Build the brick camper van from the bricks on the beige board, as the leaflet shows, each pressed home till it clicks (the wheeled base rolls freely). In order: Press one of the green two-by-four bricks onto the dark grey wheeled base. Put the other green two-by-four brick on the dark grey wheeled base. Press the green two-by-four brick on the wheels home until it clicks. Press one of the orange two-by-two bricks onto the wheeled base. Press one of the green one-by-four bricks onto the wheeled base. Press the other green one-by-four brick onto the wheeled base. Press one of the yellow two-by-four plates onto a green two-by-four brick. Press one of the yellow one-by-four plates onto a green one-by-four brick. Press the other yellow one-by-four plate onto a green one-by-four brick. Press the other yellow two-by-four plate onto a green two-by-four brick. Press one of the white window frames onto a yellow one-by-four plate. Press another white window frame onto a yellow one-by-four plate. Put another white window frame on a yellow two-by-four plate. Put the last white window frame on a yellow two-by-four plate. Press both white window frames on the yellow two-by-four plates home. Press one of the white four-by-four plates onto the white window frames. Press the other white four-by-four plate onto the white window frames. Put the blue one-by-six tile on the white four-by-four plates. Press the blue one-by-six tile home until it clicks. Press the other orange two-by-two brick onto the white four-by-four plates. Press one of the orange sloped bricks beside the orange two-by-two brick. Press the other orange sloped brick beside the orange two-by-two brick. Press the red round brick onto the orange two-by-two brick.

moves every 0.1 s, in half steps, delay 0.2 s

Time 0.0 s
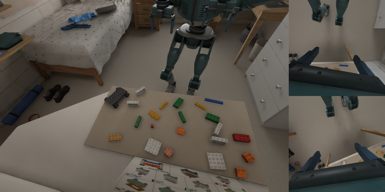C552 R517600448501600500588500453110e469554504 L586592434499600500589501454110e660550419

hold
B502499500
B508496502
B516493504
B525489505
B532486507
B539482509
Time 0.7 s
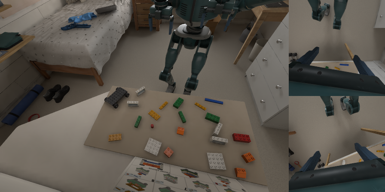C552 R514600444501600500588500453110e467554501 L583592431499600500589501455110e657550417

B545480510
B550478511
B555476512
B559474512
B561473513
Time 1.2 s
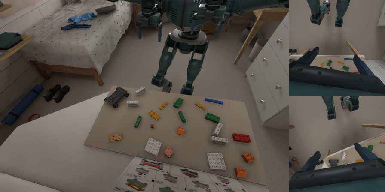C552 R496600425501600500590500457110e448554482 L566592414499600500591501458110e642550404

B562472514
B562472514
B562473513
B560474513
B557475513
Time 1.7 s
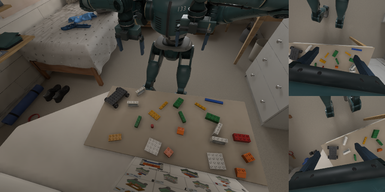C552 R472600397501600500592499461110e422554452 L542592389499600500593501463110e619550383

B553476512
B549478510
B543480509
B537483508
B530487507
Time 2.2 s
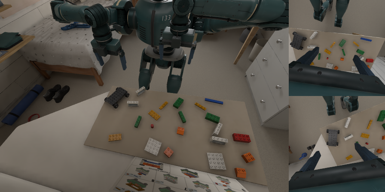C552 R452600371501600501594499465110e399554423 L523592367499600500594501467110e599550364

B522490505
B514494503
B507497501
hold
hold
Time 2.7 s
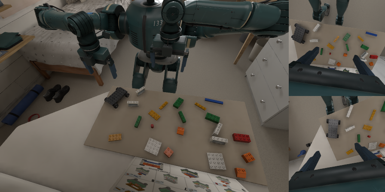C552 R444600360501600501594499467110e388554408 L515592357499600500595501469110e590550354

hold
hold
R495496503500506500460 L507500496500496500460
R490494510500514500500 L518502492500492500460
R484498516500526500500 L530514488500488500460
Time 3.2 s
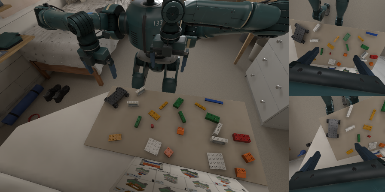C552 R444600360501600500594500467110e388554408 L515592357499600500595501469110e590550353

R477506520500540500500 L541530483500482500460
R472514523500554500500 L550544478500472500464
R471518526500562500500 L556552477500466500500
R472518528500568500500e478500538 L558556476500462500500
R471518526500570500500e481498539 L558556476500458500500
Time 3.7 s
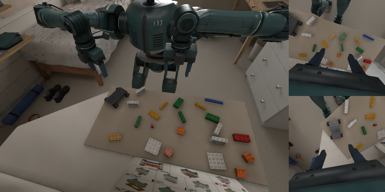C552 R438601365501600500576500435070e384555414 L526600352499600500599501488069e599556356

R473518525498570501500 L556554477499456498500
R475518524498570501500 L553552476499456498500
R475516521500570500500 L553550476500456500500
R477516520500570500500 L554550478500456500500
R477516520500570500500e487502533 L553552476500456500500
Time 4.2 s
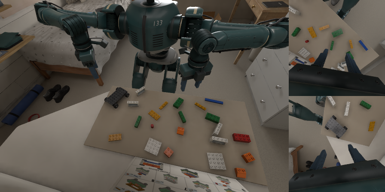C552 R431606372500600499519499402070e378556424 L541615345499600500596501528056e612568365

R477516520499572498500e489502534 L553552476500456500500
R477516520500572500500 L555552475499456498500
R477514520500570500500 L555554475499458498500
R479514519500570500500 L557556474500460500500
R479516519500572500500 L558556476500462500500
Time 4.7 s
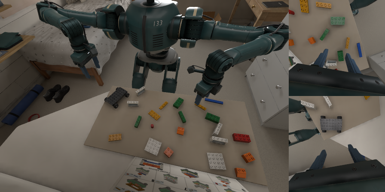C552 R425611378500600499453500412070e375557432 L557630338500600500576500565056e621577375

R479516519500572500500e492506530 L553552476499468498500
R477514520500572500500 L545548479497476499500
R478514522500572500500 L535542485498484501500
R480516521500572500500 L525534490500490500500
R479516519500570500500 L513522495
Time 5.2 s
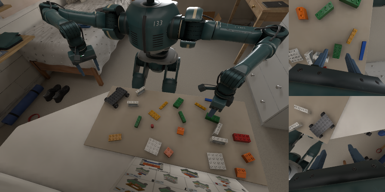C552 R419615383500600500408500461070e372560441 L571644332500600499553501585056e625582383

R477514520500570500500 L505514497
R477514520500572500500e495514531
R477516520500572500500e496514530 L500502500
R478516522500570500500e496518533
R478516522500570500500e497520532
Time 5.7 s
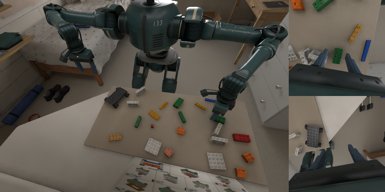C552 R413619389500600500404500528070e370565449 L574649331500600499551501586056e626583384

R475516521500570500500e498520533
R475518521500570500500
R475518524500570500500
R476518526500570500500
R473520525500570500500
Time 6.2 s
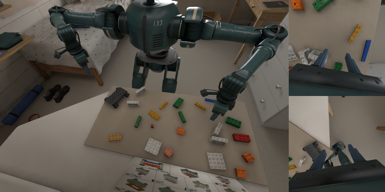C552 R407624395500600501443500582070e369571459 L574649331500600499551501586056e626583384

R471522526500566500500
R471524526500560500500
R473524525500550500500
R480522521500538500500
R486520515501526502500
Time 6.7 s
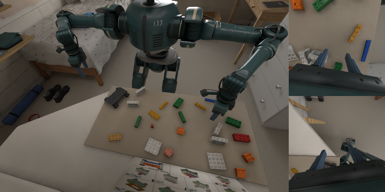C552 R399630402501600500501500600070e371580470 L574649331500600499551501586056e626583384

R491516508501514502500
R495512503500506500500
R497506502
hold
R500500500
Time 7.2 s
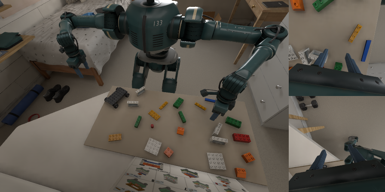C552 R396634405501600500519499598070e372585475 L574649331500600499551501586056e626583384

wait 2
L505494497
L514488496
L528488493
L543492487
L559498482
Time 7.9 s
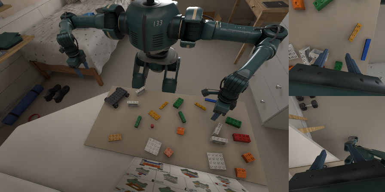C552 R396634405501600501518499598070e372585476 L575648330500600499551501586056e626583385

L569502479
L567506480
L559510482
L543512487
L530512492e500506507
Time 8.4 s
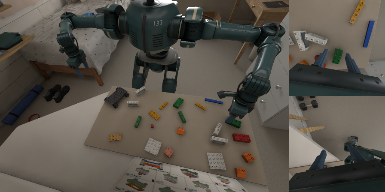C552 R396634405500600501518499598070e372585476 L591647326500600500551501586056e628584391

L518512494e499506503
L508508498e498504501
L502504499
L500502500
hold
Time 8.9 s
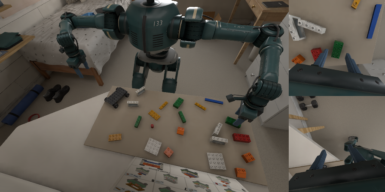C552 R396634405500600500518499598070e372585476 L598650324500600500551501586056e629585392

hold
hold
L498514501
L498526501500502500500
L500532500
L499530498500500500488
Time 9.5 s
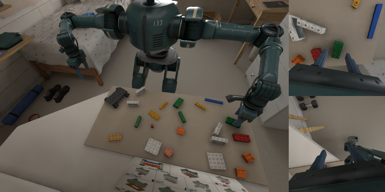C552 R396634405501600501518499598070e372585476 L598652324500600499551501586056e629585392

L500522500
L500514500
L500506500
hold
L500500500500500500460
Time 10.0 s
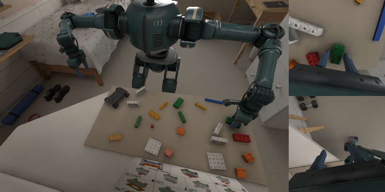C552 R396634405500600501518499598070e372585476 L598659324500600500551500586044e628585390

L500500500500500500460
L500500500500500500465
hold
hold
hold
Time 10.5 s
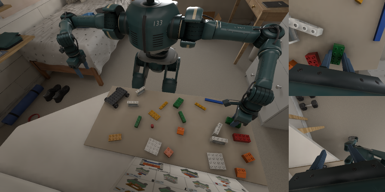C552 R396634405500600501518499598070e372585476 L598659324500600500551500586031e628585390

L498488501
L492474502
L474466510
L454466520
L430474527500502500500
L411484533
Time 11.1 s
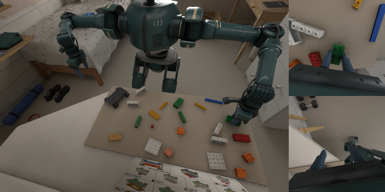C552 R396634405500600501518499598070e372585476 L595654325500600499551500586031e628585391

L405490539500502500500
L405492539
L404494537501502502500
L402494538e471482441
Re500502500 L402494538501502502500e464476433
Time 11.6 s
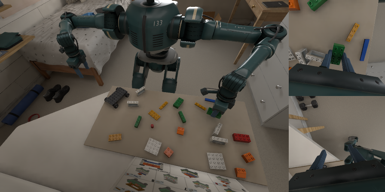C552 R396634405500600501518499598070e372585476 L572649334501600499553501585031e626583385

L405494539501504502500
L404492537
L405494539502502499500
L405494539500502500500e422476420
L402494538501502502500e410476425
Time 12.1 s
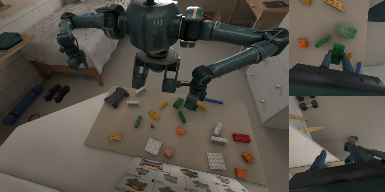C552 R396634405500600500518499598070e372585476 L545648344500600499555501584031e615578367

L404494537501504502500e407480431
L404492537e402486439
L404492537501502502500e391486447
L404494537501502502500
L403494535501502502500
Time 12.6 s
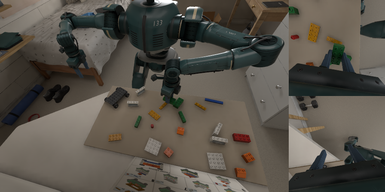C552 R396634405500600500518499598070e372585476 L518646355501600500557500582031e590572346

L403494535501504502500
L404494537
L404494537498502501500
L404492537e387496505
L404492537501502502500e392498513
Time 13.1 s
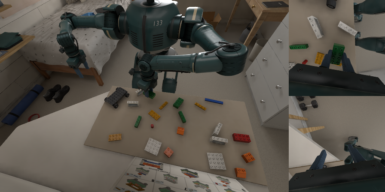C552 R396634405500600501518499598070e372585476 L491644365500600500559500581031e558571338

L404494537e398504519
L405496536501502502500e404506525
L412500532
L424506528
L445516520
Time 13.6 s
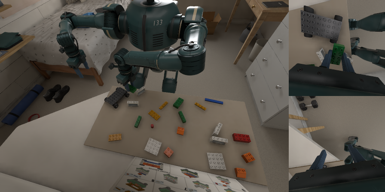C552 R396634405500600501518499598070e372585476 L464643376500600500560500580031e529571342

L466524513498502501500
L484522505
L494514501
hold
L500502500
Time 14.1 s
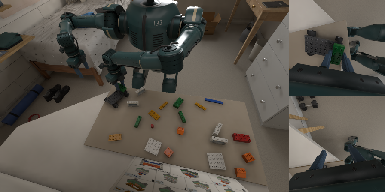C552 R396634405501600501518499598070e372585476 L451647381500600500561500579031e516575347

hold
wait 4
L501506497
L501510495
L502510496
L502508499
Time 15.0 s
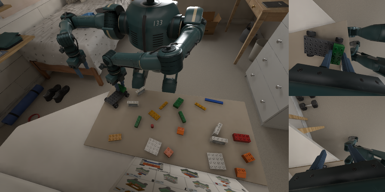C552 R396634405501600500518499598070e372585476 L451648381500600500561500579031e516575347

hold
L498502501
L498508501
L499516503
L501522502
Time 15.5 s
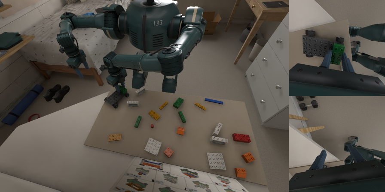C552 R396634405501600500518499598070e372585476 L451650380500600499561501579031e516576347

L501526502
L501528502
L501520502
L501512502
L501502502
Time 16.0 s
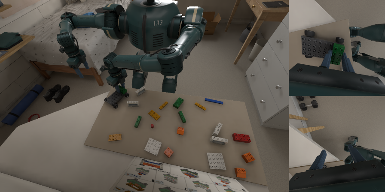C552 R396634405500600500518500598070e372585476 L451651380499600499561501579031e516577347

L500500500
hold
hold
hold
hold
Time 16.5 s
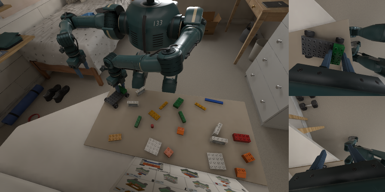C552 R396634405501600500518499598070e372585476 L451651380500600499561501579031e516577347

L500500500500500500510
hold
hold
L500500500
L500498500
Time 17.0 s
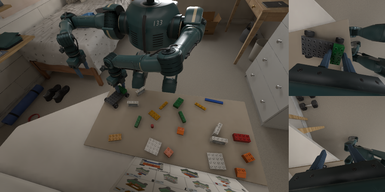C552 R396634405501600500518499598070e372585476 L451651380500600499561501579039e516577347

L500488500
L502474499
L511458496
L527452491500500500540
L557466483500500500540
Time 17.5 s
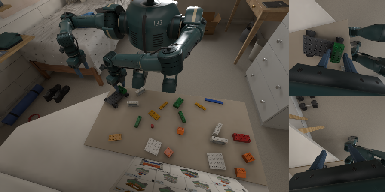C552 R396634405501600501518499598070e372585476 L451648380499600499561501579041e516575347

L588488477502502499540
L601502472500502500534
L603510471
L603512471
L603512471501502497500e607494489
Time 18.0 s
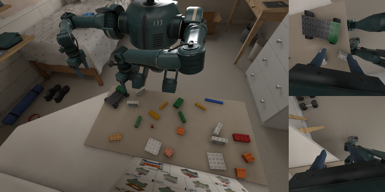C552 R396634405501600500518499598070e372585476 L469641375499600499561501579072e534570341

L603514471
L603512471
L603512471
L603512471500502500500
L601512472e621506541
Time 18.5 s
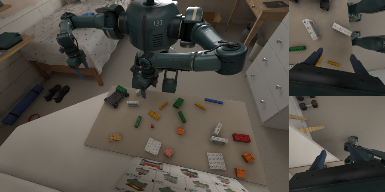C552 R396634405501600500518499598070e372585476 L497644367499600499562501578088e564570338

L600510473e613506552
L592512475
L579514477499502498500
L559514482
L543514487
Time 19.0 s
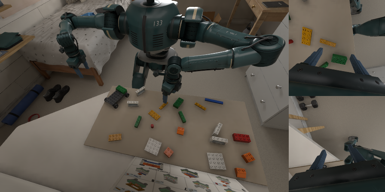C552 R396634405501600500518499598070e372585476 L525648359499600500563501578088e598573351

L526514492
L511512496
hold
hold
L500500500
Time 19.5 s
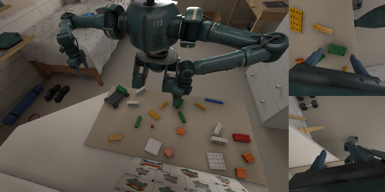C552 R396634405501600500518499598070e372585476 L535651356500600499564501577088e608577359

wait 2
L500512500
L500524500
L499528498
L499528498500500500488
L500520500
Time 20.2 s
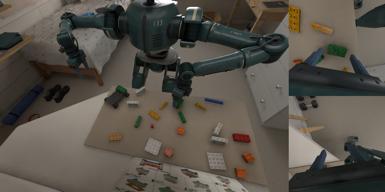C552 R396634405501600501518499598070e372585476 L535654356500600499564501577088e608578358

L500512500
hold
hold
L500500500500500500460
L500500500500500500460
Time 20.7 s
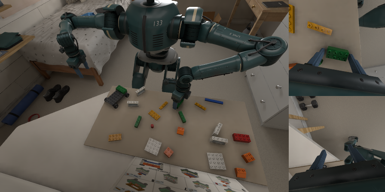C552 R396634405501600501518499598070e372585476 L535659356500600499564501577076e607580357

L500500500500500500460
L500500500500500500490
L500500500500500500490
L500500500500500500490
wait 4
L497488502e496488498
L489474502500498500500
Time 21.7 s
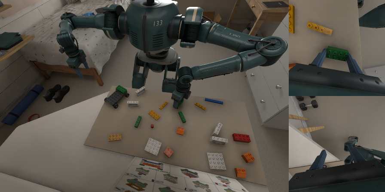C552 R396634405501600501518499598070e372585476 L535659356500600499564501577063e607580357

L473466502500492500500
L453466502500486500500
L430472503502476499500
L414478503502466499500
L408486504500460500500
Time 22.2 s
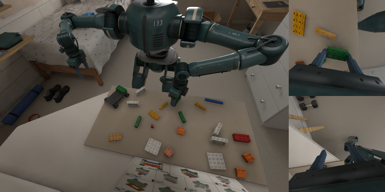C552 R396634405500600500518499598070e372585476 L529652356500600499559501581063e601576353

L408490504500458500500e403488456
L411490505501456502500e408488468
L412488504499454503500
L415490505498452501500
L417490504500452500500
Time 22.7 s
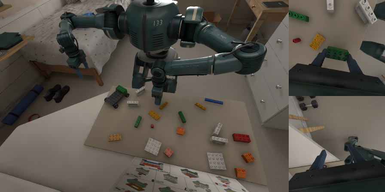C552 R396634405500600501518499598070e372585476 L505648357501600500525500597063e575573340

L417492504500452500500
L417492504500450500500
L415490505498450501500
L414490503498452501500
L414490503501454502500e425494513
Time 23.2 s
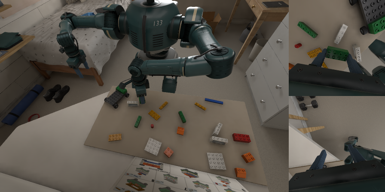C552 R396634405500600501518499598070e372585476 L481645359501600500479500598063e551573337

L414490503501454502500
L412490504498456501500
L411490505498460501500
L415492505498464501500
L424496504500472500500
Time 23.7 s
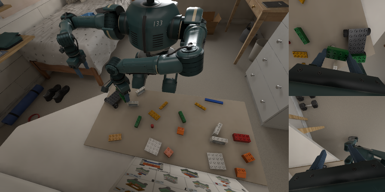C552 R396634405500600501518499598070e372585476 L457642360500600500439500579063e529572342

L439500503500480500500
L454506501499486503500
L473508502
L488510500500498500500
hold
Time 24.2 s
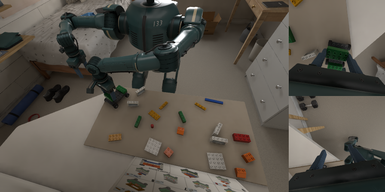C552 R396634405500600501518499598070e372585476 L438642361500600500421500561063e512575350

hold
hold
hold
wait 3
L498512501
L498524501498500501500
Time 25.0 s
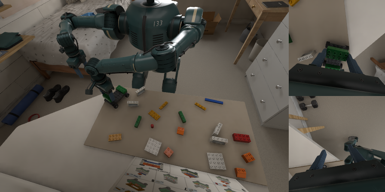C552 R396634405501600501518499598070e372585476 L437643361500600500421500561063e510576351

L498526501
L498522501
L500518500
L500512500
L500512500
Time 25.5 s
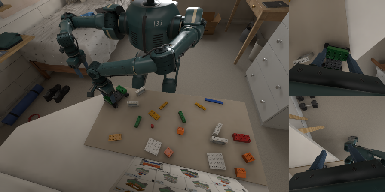C552 R396634405501600501518499598070e372585476 L437649361500600499421500561063e510578351

L500516500
L501524502
L501530502
L501530502
hold
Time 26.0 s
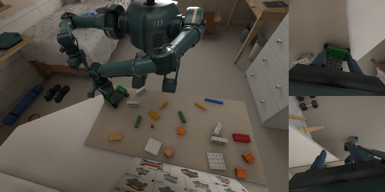C552 R396634405500600500518500598070e372585476 L436650361499600498421500561063e509579351

L501516502
L501508502
L501506502
hold
hold
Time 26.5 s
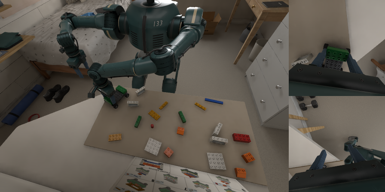C552 R396634405501600501518499598070e372585476 L436650361499600499421500561063e510579351

hold
L500510500
L500514500
L501524502
L501532502
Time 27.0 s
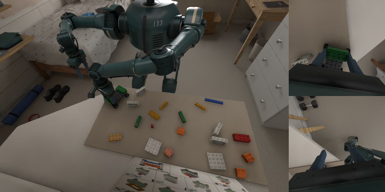C552 R396634405500600500518500598070e372585476 L436650361499600499421500561063e509579351

L501534502
L501532502
L502522503
L504512502
L501508502
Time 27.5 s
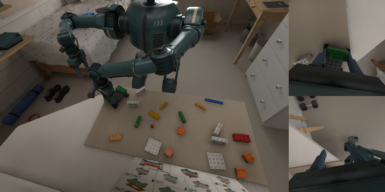C552 R396634406500600500518500598070e372585476 L436650361499600498421500561063e509579351

hold
hold
hold
hold
L501512502
